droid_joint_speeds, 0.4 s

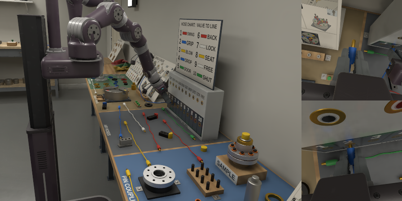R joints -36 63 43 43 -83 19 113, 552 78 85, 56 0 -83, 0 -100 0, 13. L joints 9 -6 95 56 -113 -5 107, 510 240 232, 56 0 -83, 1 -100 0, 13. Torso joints 918. Base. Camera -10 -1231 550, 31 90 -31, 95 -31 4

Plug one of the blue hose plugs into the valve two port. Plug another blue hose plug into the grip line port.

[0.03, 0.08, -0.12, 0.02, 0.08, -0.01, -0.10, 1.00, 0.00, 0.02, -0.01, 0.00, 0.00, 0.00, 0.00, 1.00, 0.000, 0.000, 0.000, 0.000]
